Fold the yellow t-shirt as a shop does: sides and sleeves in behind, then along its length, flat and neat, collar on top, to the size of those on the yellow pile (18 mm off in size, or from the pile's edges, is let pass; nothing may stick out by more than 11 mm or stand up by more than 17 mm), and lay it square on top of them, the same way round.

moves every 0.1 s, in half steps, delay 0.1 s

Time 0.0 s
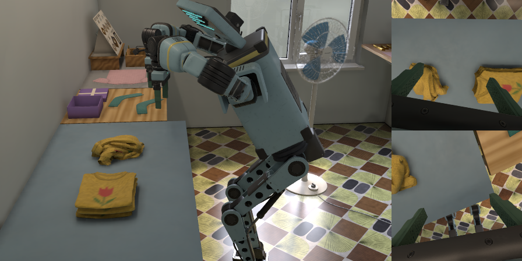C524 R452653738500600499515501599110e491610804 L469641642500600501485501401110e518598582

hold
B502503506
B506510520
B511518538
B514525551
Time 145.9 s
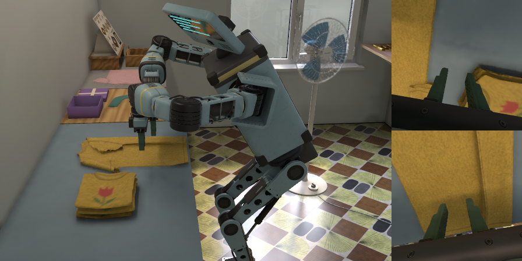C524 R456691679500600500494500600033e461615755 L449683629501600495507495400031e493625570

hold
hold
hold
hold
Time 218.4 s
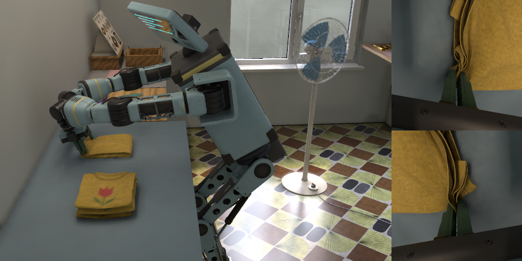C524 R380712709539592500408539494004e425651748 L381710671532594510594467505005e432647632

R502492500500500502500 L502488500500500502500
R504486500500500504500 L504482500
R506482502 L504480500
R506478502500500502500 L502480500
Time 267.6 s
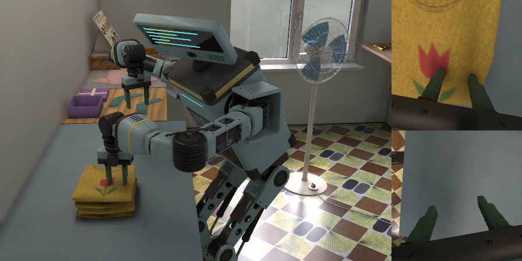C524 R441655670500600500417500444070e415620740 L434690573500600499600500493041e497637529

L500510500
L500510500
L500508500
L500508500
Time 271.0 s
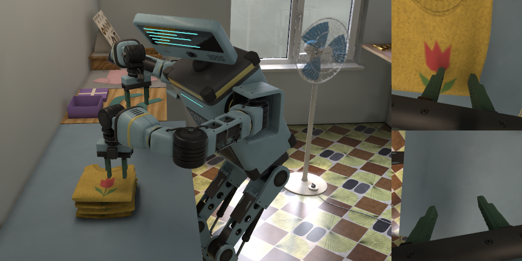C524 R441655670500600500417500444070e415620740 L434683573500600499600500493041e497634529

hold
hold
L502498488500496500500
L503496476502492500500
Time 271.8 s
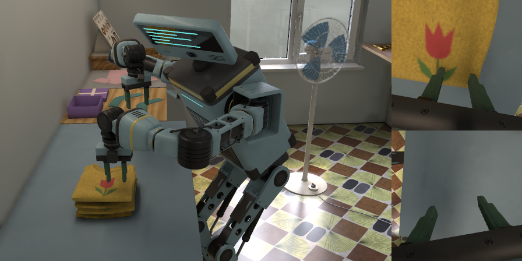C524 R441655670500600500417500444070e415620740 L435684566500600500600500500041e500634526

L502526482
L502528496
L500528500
L500528500
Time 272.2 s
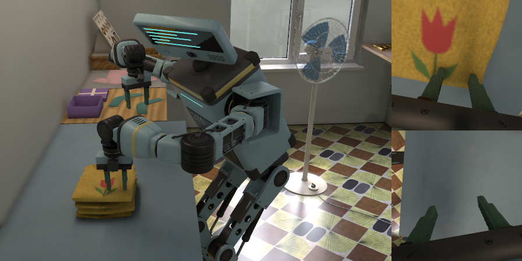C524 R441655670500600500417500444070e415620740 L436689563500600500600500503041e502636525

L500526500
L500522502
L500514500
L500510500
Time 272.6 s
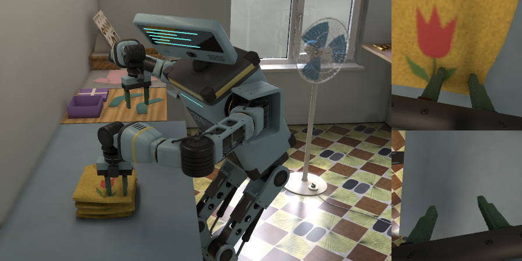C524 R441655670500600500417500444070e415620740 L436694563500600500600500503041e502639525

hold
L500504500
L500498500
L500492500
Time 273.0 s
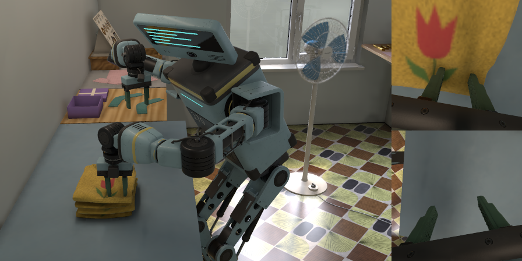C524 R441655670500600500417500444070e415620740 L435695563500600500600500503041e502639525

L500482500
L500470500
L500464500
L498466500
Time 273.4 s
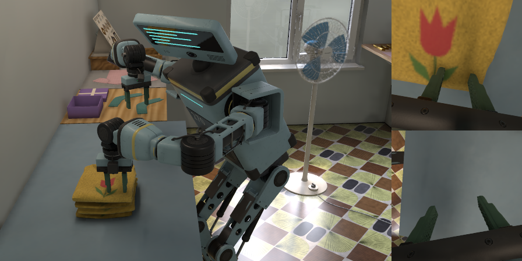C524 R441655670500600500417500444070e415620740 L435690563500600500600500503041e502638525

L486474498
L472484499
L460490499
L452494497
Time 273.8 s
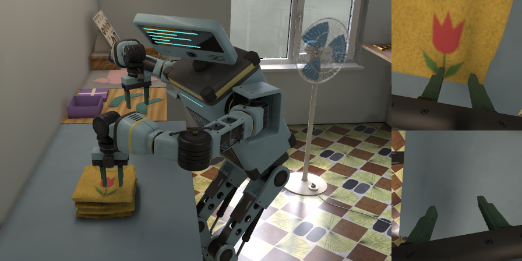C524 R441655670500600500417500444070e415620740 L433685562500600500600500503041e500635527

L446496497
L444498497
L446502497
L450506497
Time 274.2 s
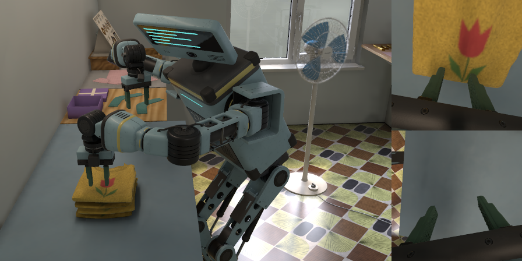C524 R441655670500600500417500444070e415620740 L420684562500600500600500503041e492634533

L458508497
L466512499
L480520498
L492526500
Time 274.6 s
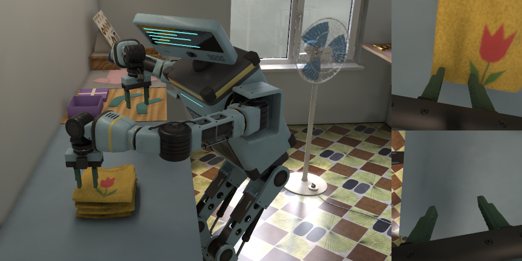C524 R441655670500600500417500444070e415620740 L411687561500600500600500503041e486635540

L500528498
L500526500
L500524500
L500522500
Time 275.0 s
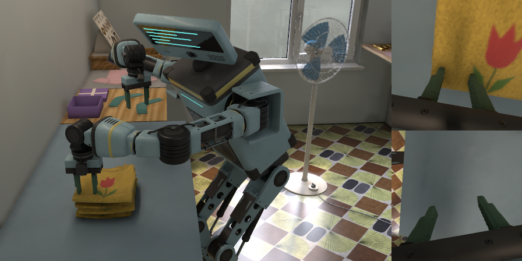C524 R441655670500600500417500444070e415620740 L411692561500600500600500503041e485637541

L500516500
L500510500
hold
hold
L500498500
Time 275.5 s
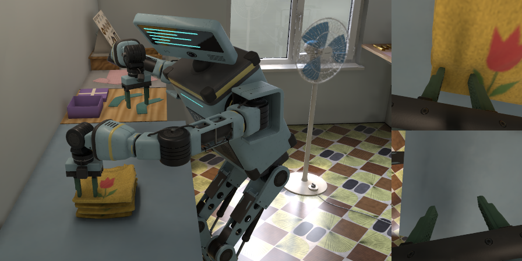C524 R441655670500600500417500444070e415620740 L411695561500600500600500503041e485639541

L500490500
L500480500
L500472500
L500466500
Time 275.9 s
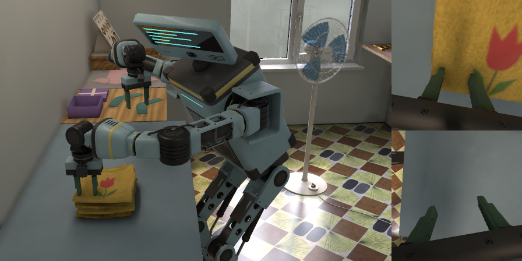C524 R441655670500600500417500444070e415620740 L411693561500600500600500503041e485638541

L500464502
L498470512500504500500
L497482522500510500500
L497492532500512500500
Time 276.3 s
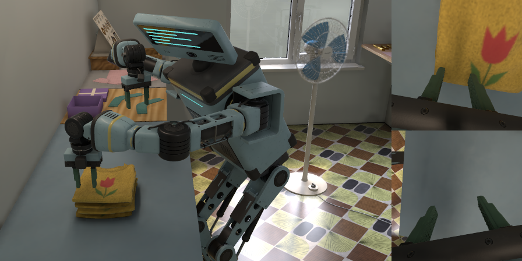C524 R441655670500600500417500444070e415620740 L411686562500600500600500502041e485634541

L495498536500514500500
L495506534500514500500
L497514528500512500500
L498522516
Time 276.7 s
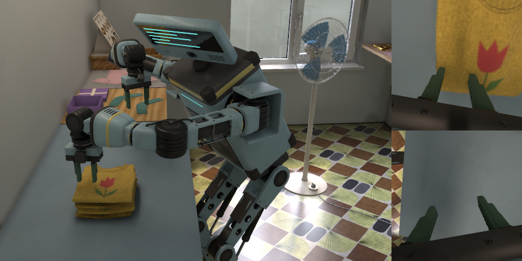C524 R441655670500600500417500444070e415620740 L410685569500600500600500493041e483634544

L500528504
L500530500
L500528500
L500524500
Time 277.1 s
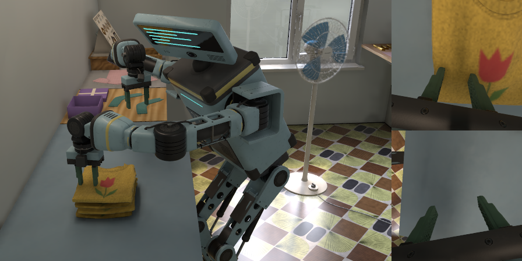C524 R441655670500600500417500444070e415620740 L410691571500600500599500489041e482637545

L500520500
L500514500
L500510500
L500508500
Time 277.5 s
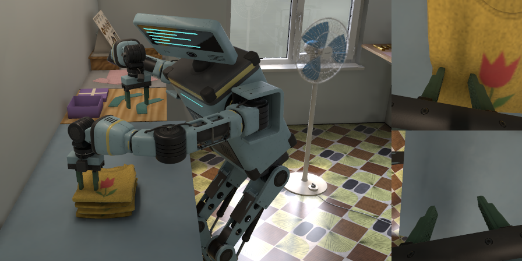C524 R441655670500600500417500444070e415620740 L410694572500600500599500489041e482639545

hold
L500500498
L500492498
L500482500
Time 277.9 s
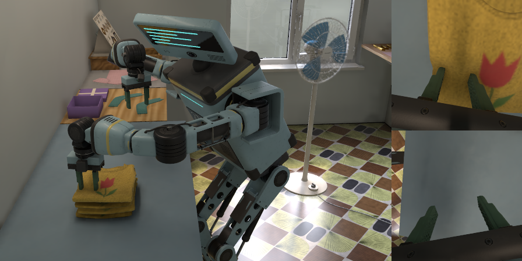C524 R441655670500600500417500444070e415620740 L410694571500600500599500489041e482639545

L500472500
L500466500
L500466500
L500478500
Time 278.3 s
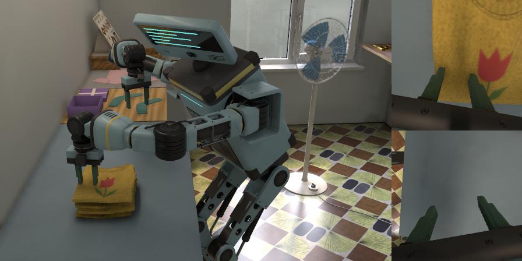C524 R441655670500600500417500444070e415620740 L410688571500600500599500489041e482636545

hold
hold
L512496508500498500493
L526490517500494500486
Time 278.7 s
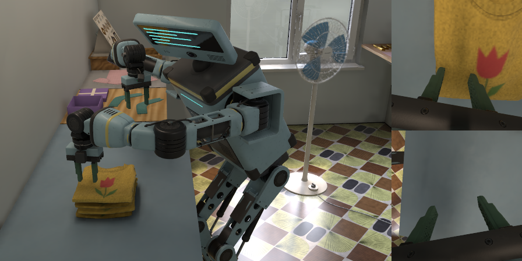C524 R441655670500600500417500444070e415620740 L410686571500600500599500489041e482635545

L539488525500490500500e517488478
L543494529500490498493
L545500531500490498500
L543504531500490500493
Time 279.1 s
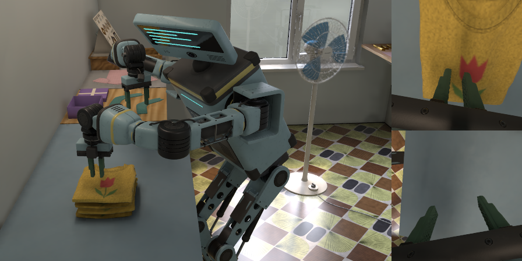C524 R441655670500600500417500444070e415620740 L418684577500600500600500496020e485633541

L539508525500490500500
L531512521500492500500
L518520514
L506528506
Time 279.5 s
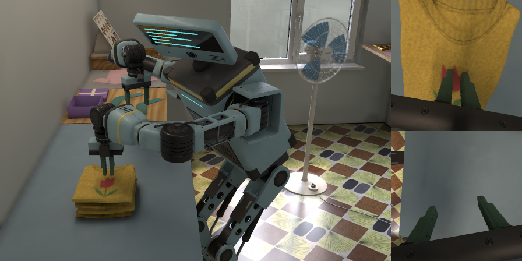C524 R441655670500600500417500444070e415620740 L425686582500600500600500502013e488634538

L500530500502500498500
L498528500
L500524500
L500520500
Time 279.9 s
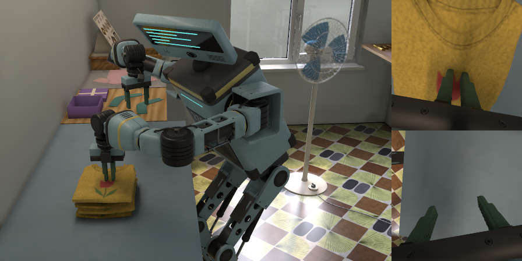C524 R441655670500600500417500444070e415620740 L426692583501600500600499503013e488638538

L500514500
L500510500
L500508500500500500497
L500504500500500500509
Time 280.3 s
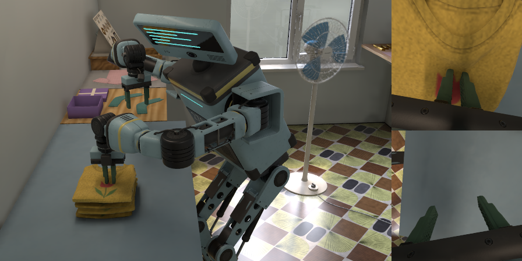C524 R441655670500600500417500444070e415620740 L426695583501600500600499503013e488639538

L500498500
L498492500
L498482500
L500470500
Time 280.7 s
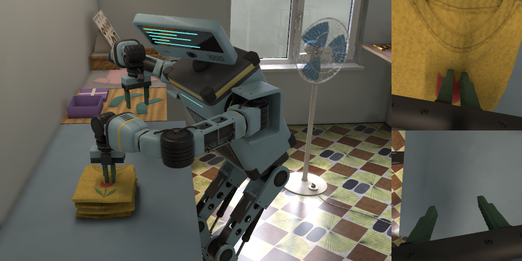C524 R441655670500600500417500444070e415620740 L426694583501600500600499503012e488639538

L500464500
L498466500
L490476510500496500500
L481486522500490500500
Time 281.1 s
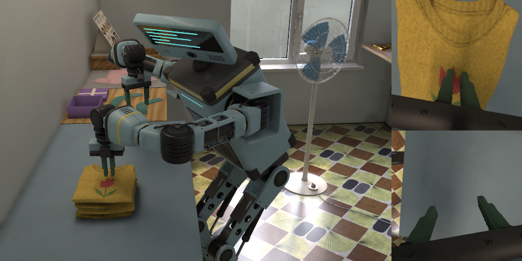C524 R441655670500600500417500444070e415620740 L425686583500600500600500503012e488635538

L473492533500488500500
L467492537500486500503
L463494539498484502500
L459498543498484502500
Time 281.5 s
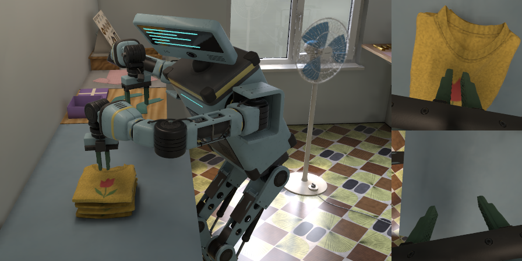C524 R441655670500600500417500444070e415620740 L419684590501600500599499513015e482634545

L459500545500484502500
L459502545500484500500
L461504541500484500500
L465506539500486502500
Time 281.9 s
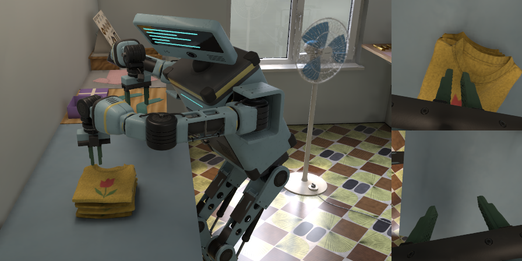C524 R441655670500600500417500444070e415620740 L410684600501600500597499525015e475634557

L471508533500488502500
L477510527500490502500
L486518514
L494526504500498500500
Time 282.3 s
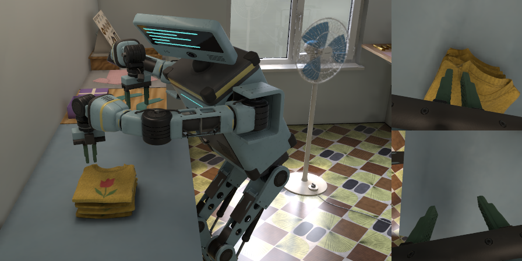C524 R441655670500600500417500444070e415620740 L405687606500600500594500533015e471634567

L500528500
L500528500
L500524500
L500520500
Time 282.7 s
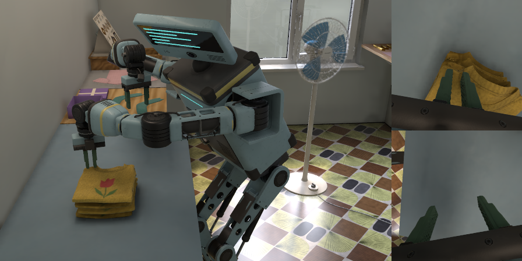C524 R441655670500600500417500444070e415620740 L404693606501600500594499534015e470637568

L500514500
L500510500
hold
hold
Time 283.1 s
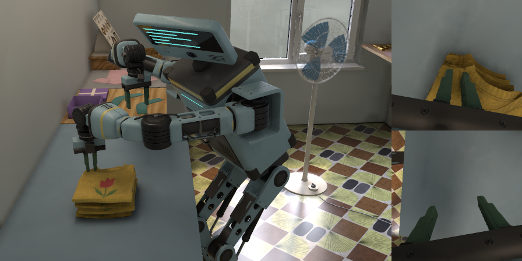C524 R441655670500600500417500444070e415620740 L404695607501600500594499534015e471639568

L500494500
L500486500
L500478500
L500472500
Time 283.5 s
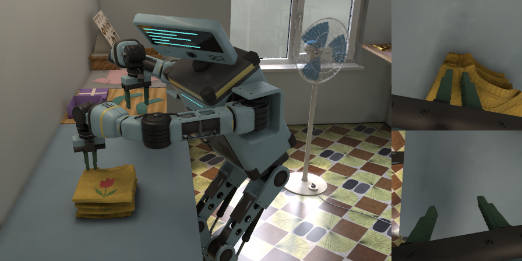C524 R441655670500600500417500444070e415620740 L404693607501600500594499533015e471638568

L500466500
L500466500
L500478500
hold
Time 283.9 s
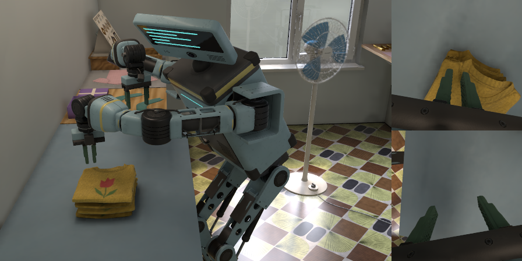C524 R441655670500600500417500444070e415620740 L404687607501600500594499533015e470635568

hold
hold
L502494498500498500503
L506486496500498500508
L512470494500496500500
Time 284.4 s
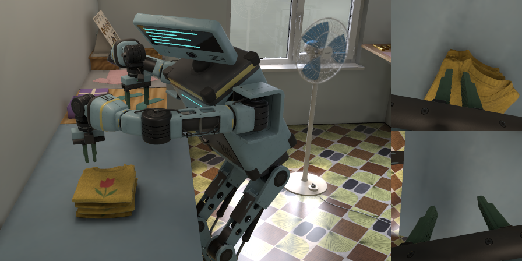C524 R441655670500600500417500444070e415620740 L405686607501600500594499534018e471634568

L518458494500494502508
L528452491500490502500
L538452485500488500505
L546456481500490500500
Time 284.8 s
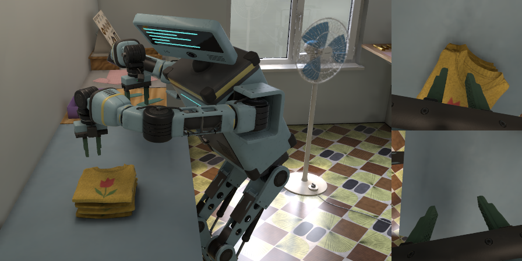C524 R441655670500600500417500444070e415620740 L408679605500600500593500537031e472630563

L552462481500490500505
L556466481500490498500
L558470481500492498505
L558472481500492498500
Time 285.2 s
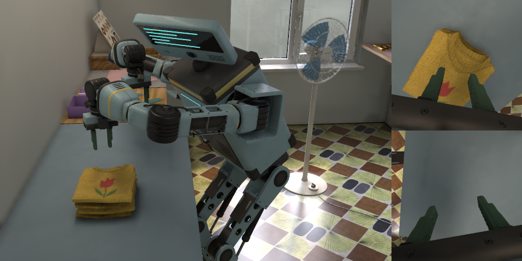C524 R441655670500600500417500444070e415620740 L418669601499600500589501545041e478626552

L560474481500492500505e533482455
L562478480500492500500e539466453
L561480478500492498504e541462459
L562480480502492498500
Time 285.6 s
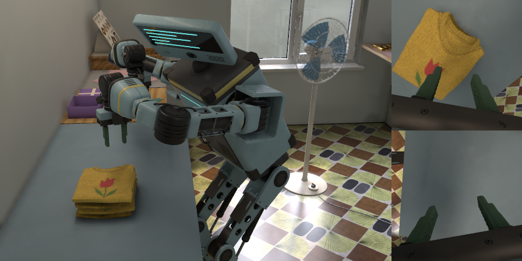C524 R441655670500600500417500444070e415620740 L432663597499600499586501551051e485621542

L564486480500492498504
L564488480500492498500
L564488480500494498504
L564490480500494500500
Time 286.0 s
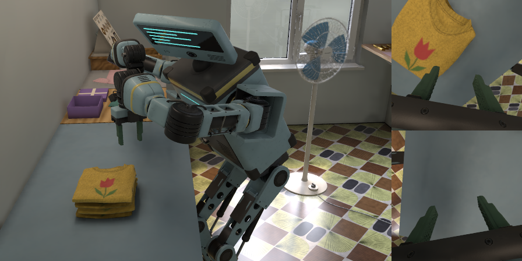C524 R441655670500600500417500444070e415620740 L446659592500600500583500556059e494618534

L566492480500494500503
L566494480500494498500
L564494480502494498503
L558498481500494500500
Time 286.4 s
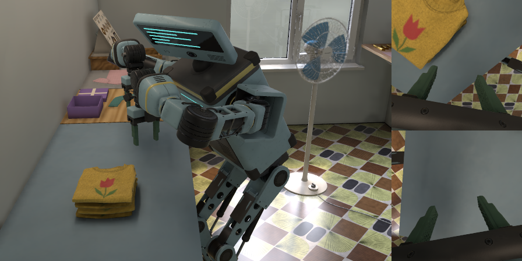C524 R441655670500600500417500444070e415620740 L458658589499600500581501559066e503617526

L550500485500494500500
L534498491
L520498494
L510500496
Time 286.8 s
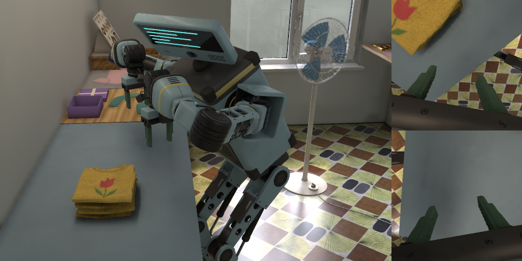C524 R441655670500600500417500444070e415620740 L470657585499600500578501562069e511618521

hold
hold
hold
hold
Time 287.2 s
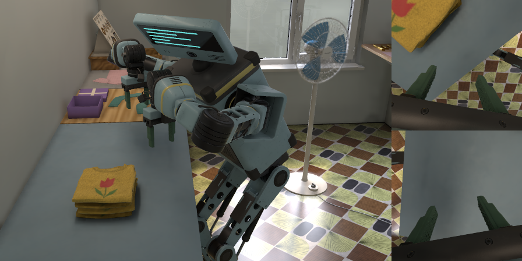C524 R441655670500600500417500444070e415620740 L472657584500600500578500562069e512618521

hold
hold
hold
hold
